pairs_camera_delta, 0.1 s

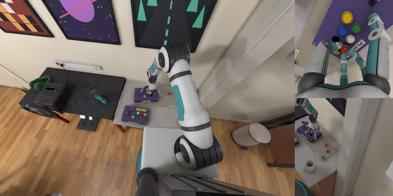R 38 -65 1064, -1 48 88, 23 -85 47, 20, tips 0 -18 146, 89 -29 145, 11 15 146, -10 14 146, -93 -30 143. Camera 970, 0 -48 -87

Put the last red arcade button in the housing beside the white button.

position x=+2 y=+3 z=+6 grip=-15 thumb thumb_x=+0 thumb_y=+6 thumb_z=-3 index index_x=+0 index_y=+0 index_z=+0 middle middle_x=-3 middle_y=-5 middle_z=-3 ring ring_x=+3 ring_y=-4 ring_z=-3 little little_x=+1 little_y=+1 little_z=+1
